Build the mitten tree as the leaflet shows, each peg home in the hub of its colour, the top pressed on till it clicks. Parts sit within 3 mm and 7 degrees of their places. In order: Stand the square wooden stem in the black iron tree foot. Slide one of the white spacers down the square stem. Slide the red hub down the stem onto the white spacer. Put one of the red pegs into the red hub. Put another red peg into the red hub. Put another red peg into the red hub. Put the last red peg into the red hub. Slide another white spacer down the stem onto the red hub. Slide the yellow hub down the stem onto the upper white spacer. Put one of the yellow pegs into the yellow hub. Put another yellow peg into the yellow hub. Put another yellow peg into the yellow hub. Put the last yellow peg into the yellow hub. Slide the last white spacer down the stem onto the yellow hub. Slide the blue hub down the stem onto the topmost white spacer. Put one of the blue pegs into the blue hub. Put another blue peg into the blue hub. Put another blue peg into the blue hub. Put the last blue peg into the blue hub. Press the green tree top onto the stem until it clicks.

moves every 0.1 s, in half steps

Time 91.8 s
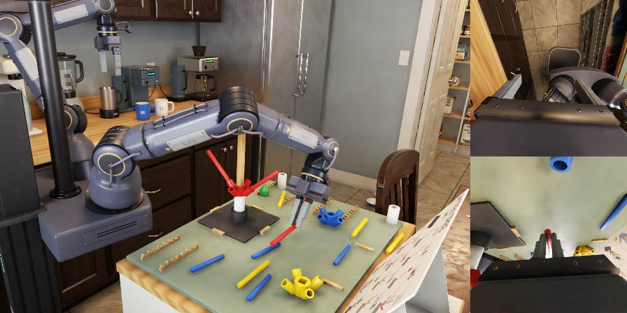C520 R543635474467585459577499437011e500553463 L386551595500600500565500424110e315516571

R502408505526500480500e451426456
R502408505526500480500e448432457
R502422505522500484500e454448467
R500446504515500490500
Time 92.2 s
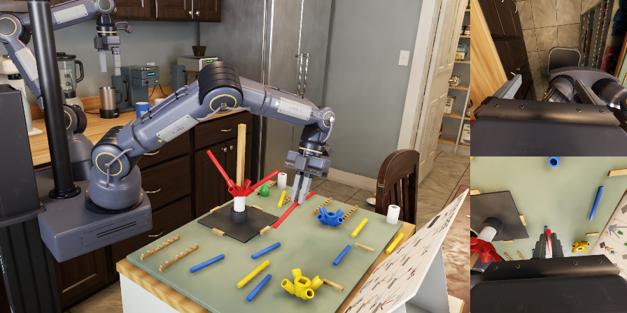C520 R544618475479594474578500437011e490539455 L386551595500600500565500424110e315516571

R501464503510500494500
hold
R498494499501500498500
hold
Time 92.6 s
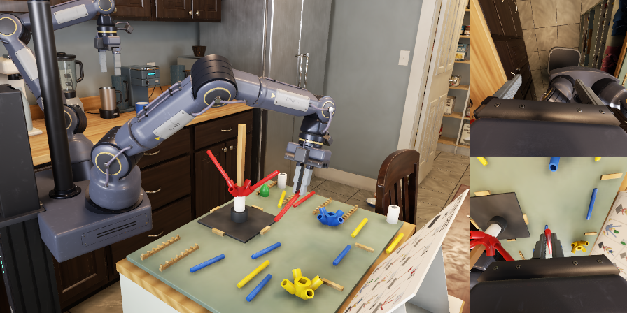C520 R544613475482596478578500437011e487536454 L386551595500600500565500424110e315516571

hold
hold
B505506500
B513516501
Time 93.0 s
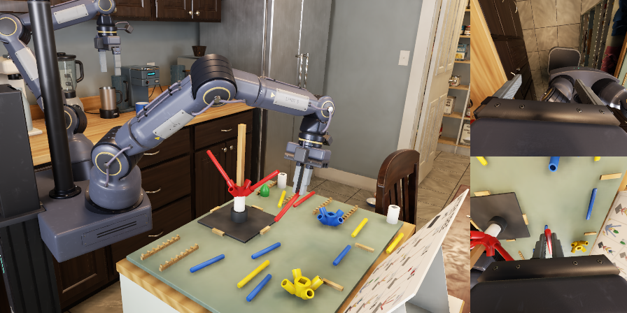C520 R544613475482596478578500437011e487536455 L386551595500600500565500424110e315516572

B523527501
B531536502
B537543502
B540547502
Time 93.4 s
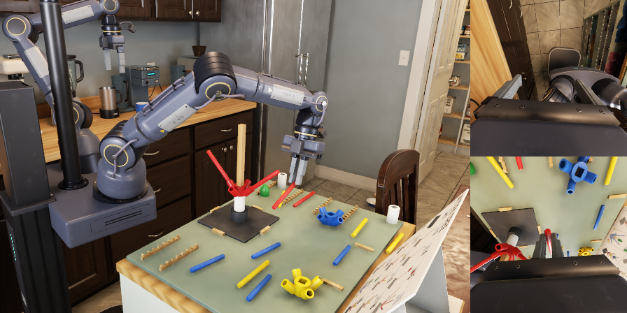C520 R544613495482596478578500437010e487535474 L385551614500600500566500425110e315516590

B540547502
B537543502
B533538501
B527532501
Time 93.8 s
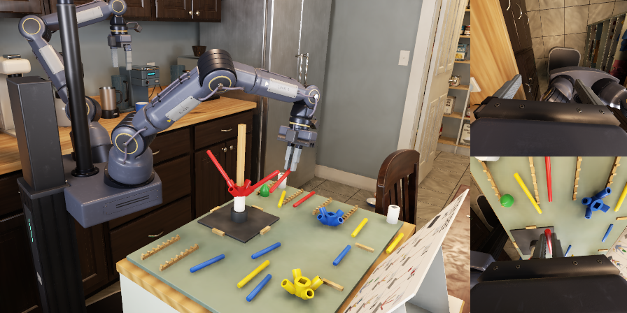C520 R544613520483596478578500438011e487536498 L385551638500600500566500425110e314516614

B518521501
B509510501
hold
hold
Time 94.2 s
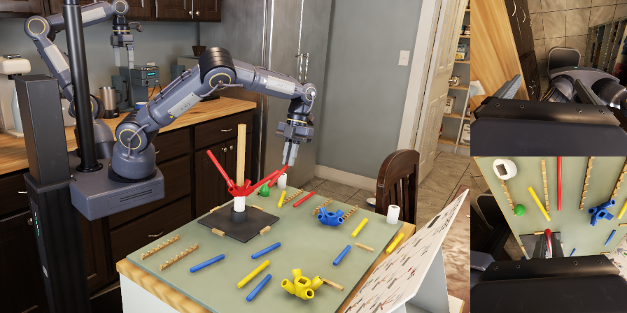C520 R544613528483596478578500438011e487535506 L384551646500600500566500425110e314516621

hold
hold
hold
hold
